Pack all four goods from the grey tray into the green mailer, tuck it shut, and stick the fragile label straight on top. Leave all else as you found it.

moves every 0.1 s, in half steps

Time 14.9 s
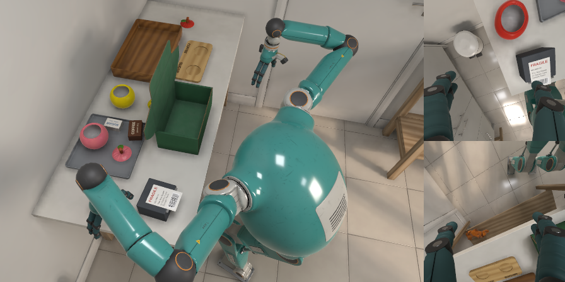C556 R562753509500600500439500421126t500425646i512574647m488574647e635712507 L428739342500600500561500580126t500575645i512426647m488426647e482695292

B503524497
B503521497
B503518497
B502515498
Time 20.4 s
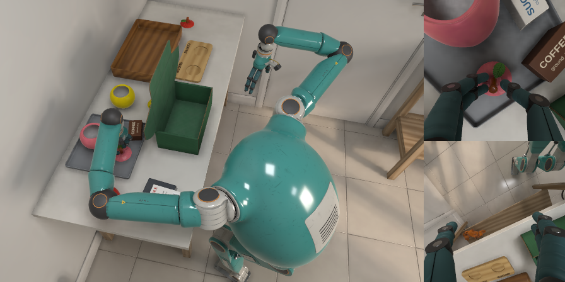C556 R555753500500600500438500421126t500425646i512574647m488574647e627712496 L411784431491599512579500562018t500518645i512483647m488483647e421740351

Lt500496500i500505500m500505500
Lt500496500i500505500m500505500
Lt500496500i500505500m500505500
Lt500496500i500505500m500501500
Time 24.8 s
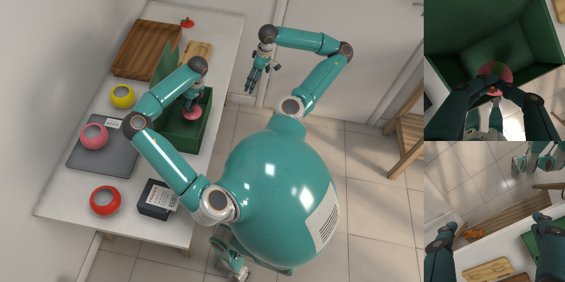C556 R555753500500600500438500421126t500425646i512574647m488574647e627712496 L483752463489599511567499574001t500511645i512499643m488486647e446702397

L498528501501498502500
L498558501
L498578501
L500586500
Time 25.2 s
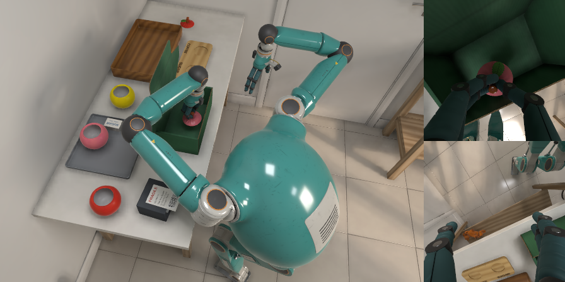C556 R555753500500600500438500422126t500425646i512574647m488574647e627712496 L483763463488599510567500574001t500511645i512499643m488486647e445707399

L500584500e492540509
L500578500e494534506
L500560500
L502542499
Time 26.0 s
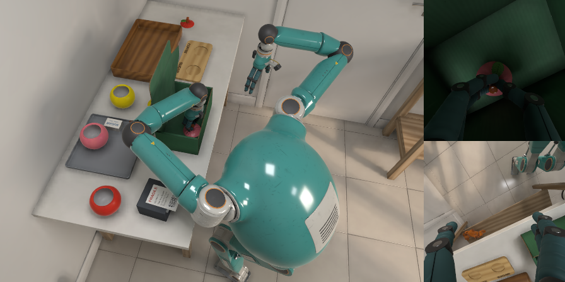C556 R555753500500600500438500422126t500425646i512574647m488574647e627711496 L483784463488599510567500575001t500511645i512499643m488486647e443718401

hold
hold
L500500500t500497499m500507498
Lt500499500m500501500
Lt500501500i500498500m500498500
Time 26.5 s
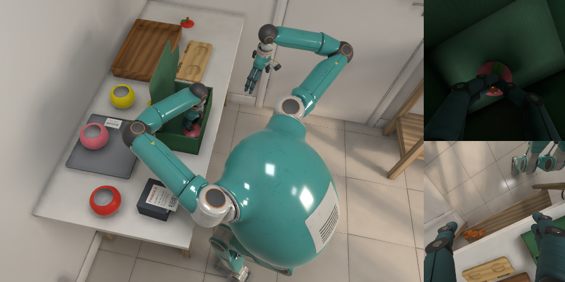C556 R555753500500600500438500422126t500425646i512574647m488574647e627711496 L483784463488599510567500575003t500512645i512499643m488486647e443718401

Lt500502499i500497500m500497499
Lt500504499i500495500m500496499
Lt500508500i500487502m500492500
Lt500508501i500484503m500493500
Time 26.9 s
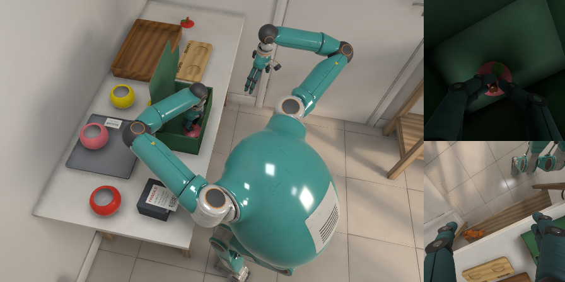C556 R555753500500600500438500422126t500425646i512574647m488574647e627711496 L483784463488599510567500575012t500516645i512494643m488482647e443718401

Lt500506501i500486503m500496500
Li500491502
Lt500502500i500495501
hold
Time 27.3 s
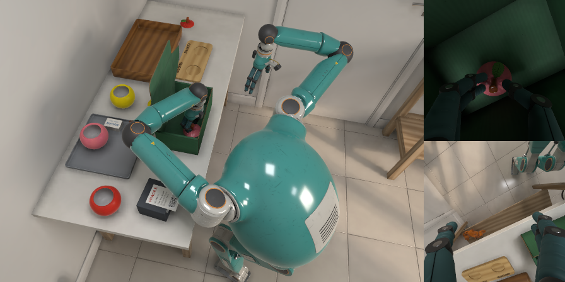C556 R555753500500600500438500422126t500425646i512574647m488574647e627711496 L483784463488599510567500575027t500522645i512479646m488478647e443718401

hold
hold
L500466500t500504500i500495500m500496500
L498428501t500513500i500487500m500488500
L497404499498498501500t500520500i500479500m500480500
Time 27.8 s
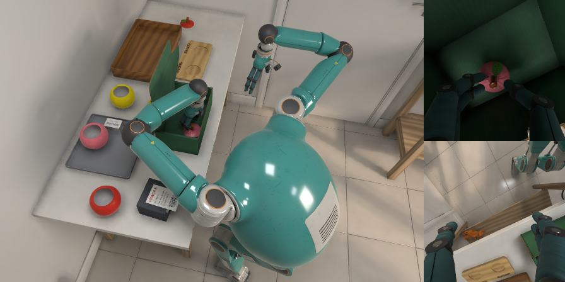C556 R555753500500600500438500422126t500425646i512574647m488574647e627711496 L483777464488599511567500575036t500527646i512474647m488474647e443714400

L496398489497496499500t500525500i500474500m500475500
L487408462499492496500t500527500i500472500m500473500
L476424434501486496500t500520500m500480500
L467448414500482494500m500488499e460468420
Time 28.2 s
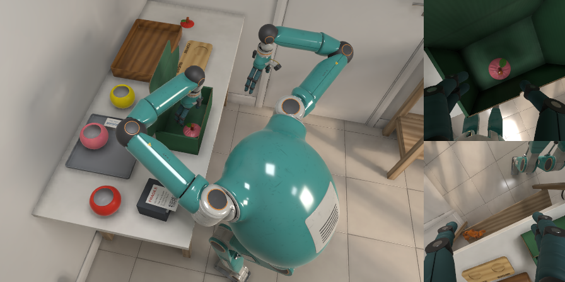C556 R555753500500600500438500421126t500425646i512574647m488574647e627711496 L480757456490599510562499579096t500557646i512444647m488445647e441704392

L465466404498482494500e459474410
L466478400498480494500
L465488396497480492500i500499500
L462496395497480492500
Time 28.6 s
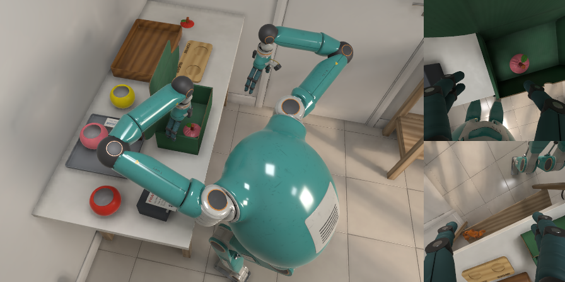C556 R555753500500600500438500422126t500425646i512574647m488574647e627712496 L473752434493599508550496587104t500561646i512440647m488440646e432701371

L460498395497480492500
L457502398497480492500
L452504402497482491500e491510374
L443506407496482489500
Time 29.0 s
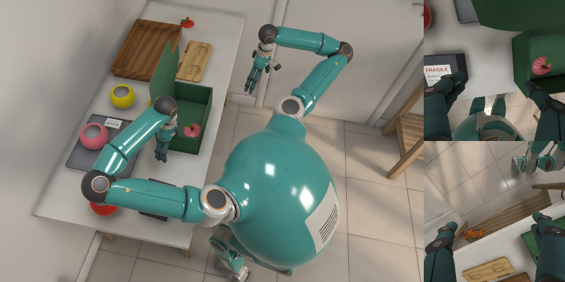C556 R555753500500600500438500421126t500425646i512574647m488574647e627712496 L464752412498600507536494593104t500561646i512440647m488440646e427703345

L435508414498482488500
L419516428499482484500
L407524449497486480500
L402530485497490478500
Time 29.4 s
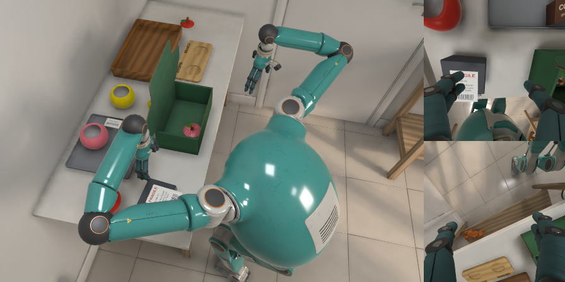C556 R555753500500600500438500422126t500425646i512574647m488574647e627712496 L447755396510599506524491597104t500561646i512440647m488440646e429709321

L403532518499492479500
L417530553498492482500e477518552
L435528581497490486500e472514585
L454522600495488491500e473516606
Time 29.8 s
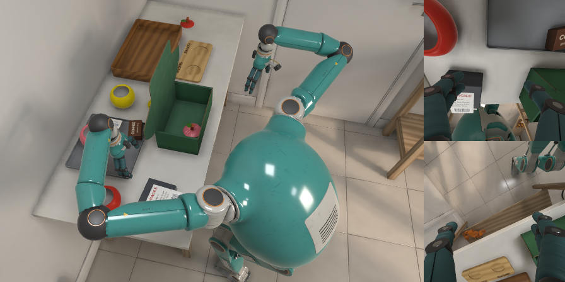C556 R555753500500600500438500422126t500425646i512574647m488574647e627712496 L429761406524597506516490598104t500561646i512440647m488440646e425714330

L466516606494488494500e481514612
L478514611494488496500e490512620
L483512613495488497500e500508620
L488510614493488498500
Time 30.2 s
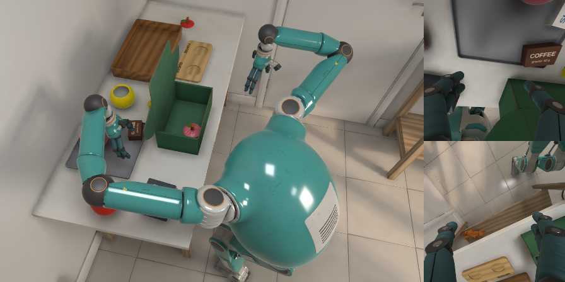C556 R555753500501600500438500421126t500425646i512574647m488574647e627712496 L424765429529596504507494600104t500561646i512440647m488440646e423717355

L492508613494488500500
L497506609494488500500
L498506602494488500500
L500504580496490501500
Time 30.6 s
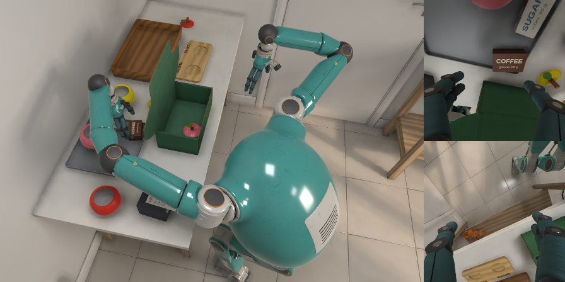C556 R555753500501600500438500422126t500425646i512574647m488574647e627712496 L422766452531595501498499600104t500561646i512440647m488440646e431719382

L500502555499492503500
L499500528499496503500
hold
hold
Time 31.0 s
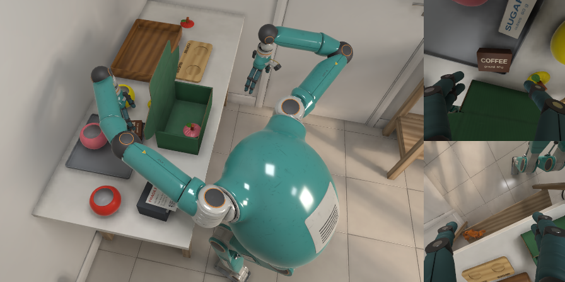C556 R555753500500600500438500421126t500425646i512574647m488574647e627712496 L422766459530595501495501600104t500561646i512440647m488440646e436720392

hold
L500522500
L503544501502498499500
L503562501
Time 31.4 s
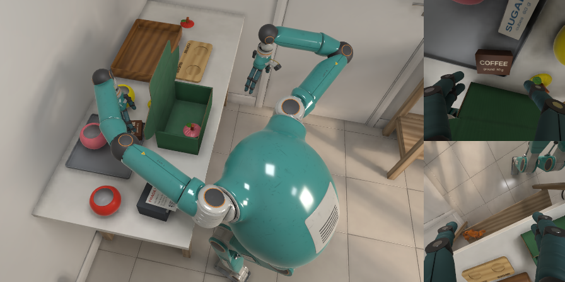C556 R555753500500600500438500422126t500425646i512574647m488574647e627712496 L423771459530596501494500600104t500561646i512440647m488440646e435722391

L503568501
L503564501
L501552502
L500536500
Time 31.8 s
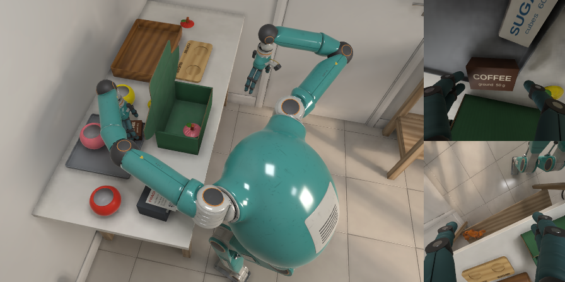C556 R555753500500600500438500422126t500425646i512574647m488574647e627712496 L423784460530595502494500600104t500561646i512440647m488440646e434729390

L500522500
L500510500
hold
hold
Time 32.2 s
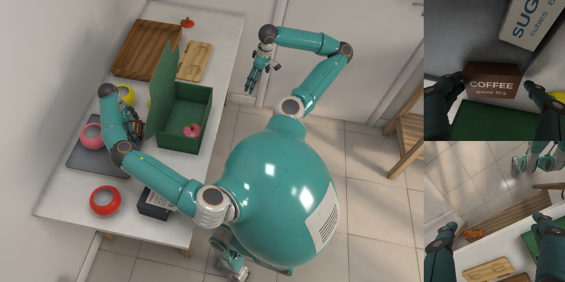C556 R555753500500600500438500422126t500425646i512574647m488574647e627712496 L423787460530595502494500600104t500561646i512440647m488440646e433730390

hold
Lt500491500i500508500m500509500
Lt500488500i500511500m500513500
Li500511500m500513500
Lt500494500i500511500m500511500
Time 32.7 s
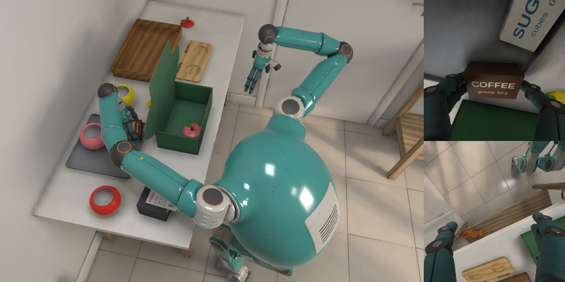C556 R555753500500600500438500421126t500425646i512574647m488574647e627712496 L423787460530596502494500600084t500550646i512449647m488450646e433730390

Lt500496500i500499500m500499501
Lt500505500i500499500m500501500
Lt500503500i500502500m500504500
Lt500499500i500507500m500508500
Lt500495500i500508500m500509500
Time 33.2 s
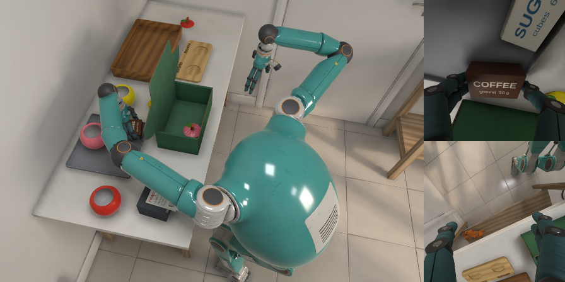C556 R555753500500600500438500421126t500425646i512574647m488574647e627712496 L423787460530595502494500600082t500552646i512452647m488452647e433730390

hold
Lt500492500i500509500m500510500
hold
L500486500501502502500t500491500
L499462498501506502500
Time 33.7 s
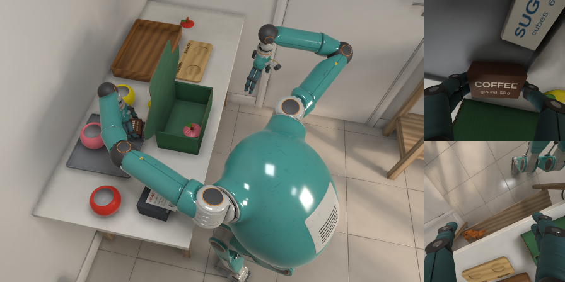C556 R555753500500600500438500422126t500425646i512574647m488574647e627712496 L423785460529596502495500600080t500551646i512454647m488455647e433730390

L497446491501516504500
L494450477502530506500
L492454465500540506500
L490456457500542506500
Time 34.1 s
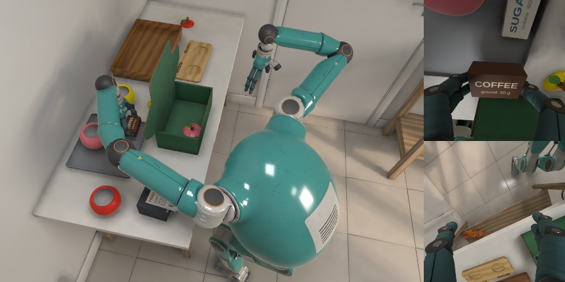C556 R555753500500600500438500421126t500425646i512574647m488574647e627712496 L421775454525597496518499598080t500551646i512455647m488455647e432724387

L489458455499542504500
L490458451499542504500
L489460449497540503500
L488460445497542503500
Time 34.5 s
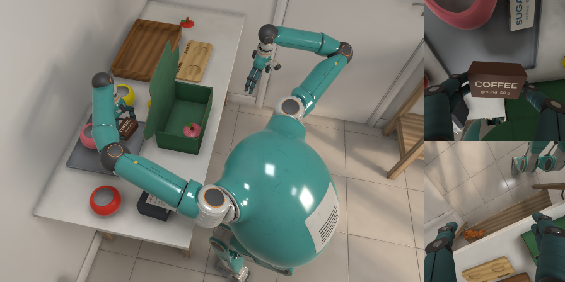C556 R555753500500600500438500422126t500425646i512574647m488574647e627712496 L419766443519597489547501588080t500551646i512455647m488455647e430718380

L488462445497542503500
L487462443496542501500e494468462
L487460443496542499500e499456460
L486462441494542500500e502454461
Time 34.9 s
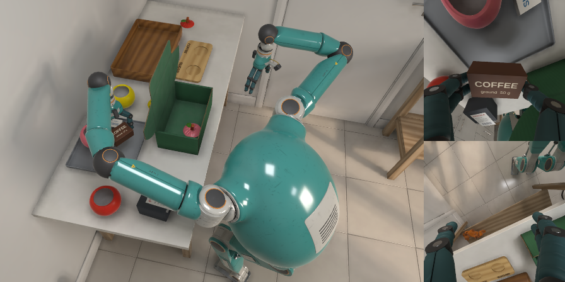C556 R555753500500600500438500422126t500425646i512574647m488574647e627712496 L416757430513597482573503568080t500551646i512455647m488455647e428711371

L489462442494542500500e504452463
L492464444494542500500e507452459
L496466444495542497500e509454459
L499470446494540496500e508462461
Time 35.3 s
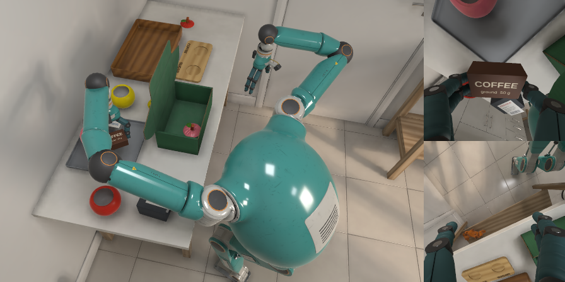C556 R555753500500600500438500421126t500425646i512574647m488574647e627712496 L415750418507597475590505542080t500551646i512455647m488455647e429701363

L503470446494540496500e509464459
L510472448494542496500e507472458
L518476452494542496500e504484456
L523480454494542496500e502490457
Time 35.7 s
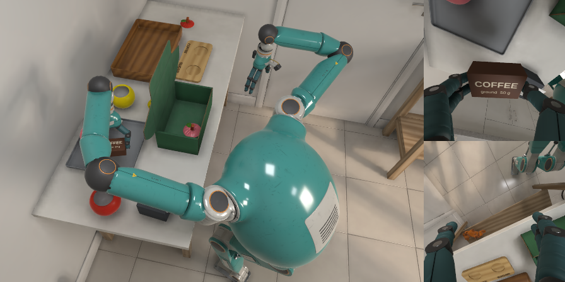C556 R555753500500600500438500421126t500425646i512574647m488574647e627712496 L417745407501595470599503512080t500551646i512455647m488455647e431695353

L530484458496542495500
L539486459496542495500
L549492463496540495500
L557496468498540494500
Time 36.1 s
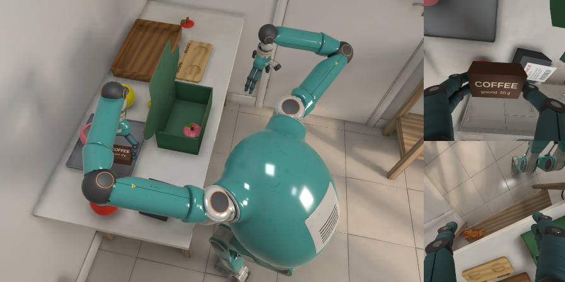C556 R555753500500600500438500422126t500425646i512574647m488574647e627712496 L426743398494595469598500481080t500551646i512455647m488455647e431694344

L569502473500542494500
L583510476501542496500e507492472
L594516483503540495500e509488484
L603522493504540494500e504492501
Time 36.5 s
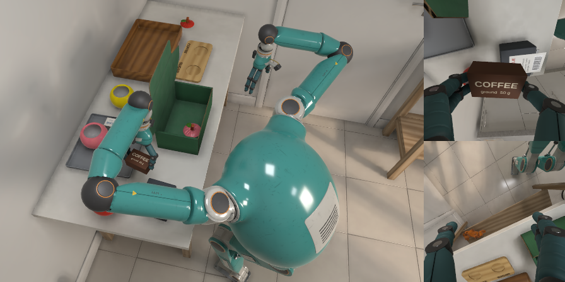C556 R555753500500600500438500422126t500425646i512574647m488574647e627712496 L444745394487595473587498451080t500551646i512455647m488455647e432693338

L599524505505542496500e501494521
L587524519505542496500
L574522536503542495500
L558518548503540495500
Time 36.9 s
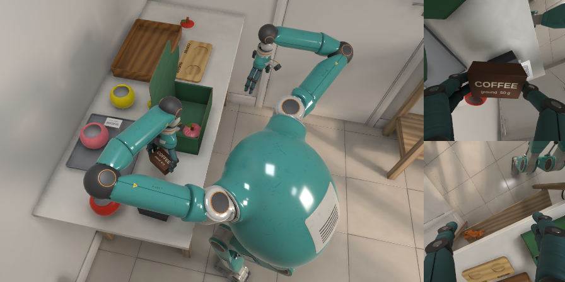C556 R555753500500600500438500422126t500425646i512574647m488574647e627712496 L462750399482596481568498426080t500551646i512455647m488455647e433691346

L545516559503540497500e507494570
L534514569504542499500e509496571
L526510576504542499500e512500572
L515508583502542499500e512506572
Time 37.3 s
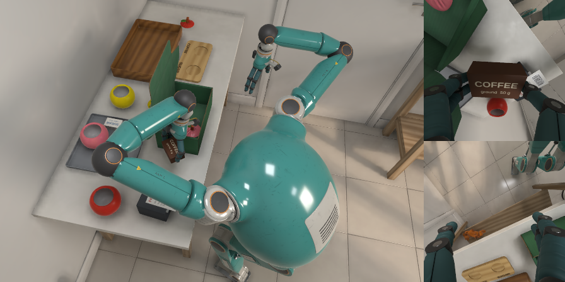C556 R555753500500600500438500422126t500425646i512574647m488574647e627712496 L468753415478597489542499409080t500551646i512455647m488455647e435690362

L507508590503542501500e514510571
L501508597503542501500e515514569
L496506601501542504500
L490504607501542504500
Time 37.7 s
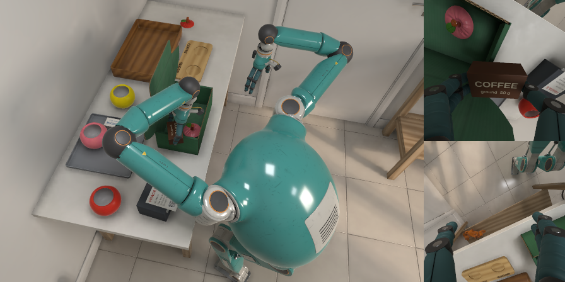C556 R555753500501600500438500422126t500425646i512574647m488574647e627712496 L468754436474596497511500401080t500551646i512455647m488455647e438693377

L485504606501540504500
L482502603501538504500
L482502591502534506500
L483500569502526506500
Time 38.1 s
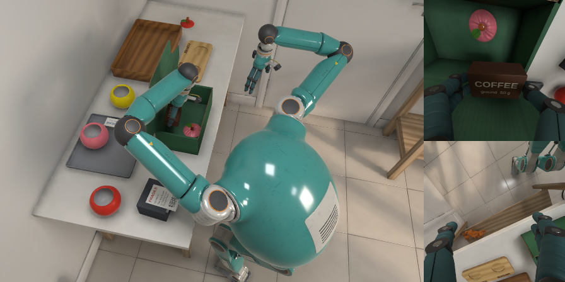C556 R555753500501600500438500421126t500425646i512574647m488574647e627712496 L465755457471596504485500401080t500551646i512455647m488455647e443698390

L488500544501516504500
L494500519
hold
hold
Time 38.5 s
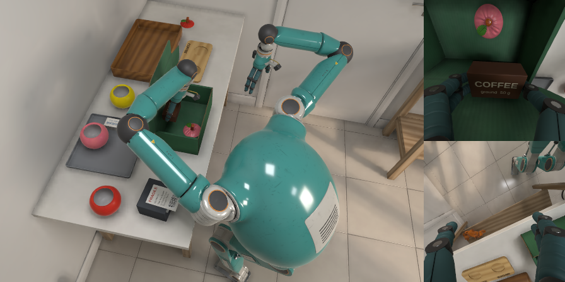C556 R555753500500600500438500421126t500425646i512574647m488574647e627712496 L463755461471595506480500402080t500551646i512455647m488455647e444699393

L496530501500502500500e496508499
L493564504e491526505
L495584504499502498500e489538510
L501584502
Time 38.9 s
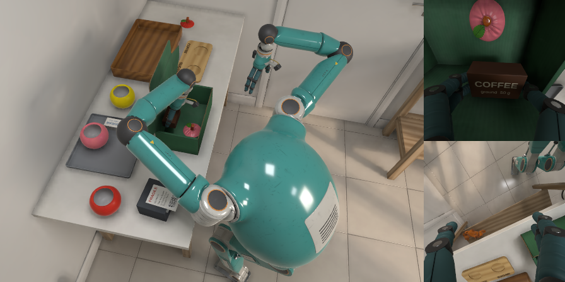C556 R555753500500600500438500422126t500425646i512574647m488574647e627712496 L462768462471596506479500402080t500551646i512455647m488455647e443704394

L502584499
L502580499
L500560500
L500540500
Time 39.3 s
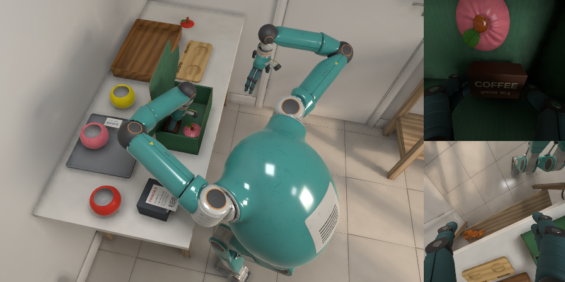C556 R555753500500600500438500422126t500425646i512574647m488574647e627712496 L462783462471596506479500402080t500551646i512455647m488455647e441712396

L500526500
L502518499
L500508500
L500502500
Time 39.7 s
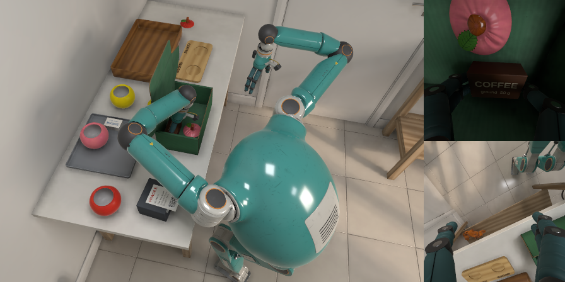C556 R555753500500600500438500422126t500425646i512574647m488574647e627712496 L462787462471596506479500402080t500551646i512455647m488455647e441715397

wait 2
L500500500t500495500i500503500m500504500
Lt500499500i500500501m500500501
Lt500502500i500498500m500498500
Lt500503500i500497500m500497500
Lt500504500i500497500m500497500
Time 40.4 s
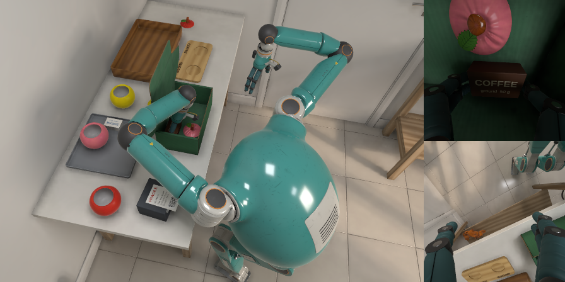C556 R555753500500600500438500422126t500425646i512574647m488574647e627712496 L462787462471596506479500402084t500554646i512452647m488452647e441715397

Lt500507500i500492500m500491500
Lt500504500
Li500494499
Lt500499500m500498499
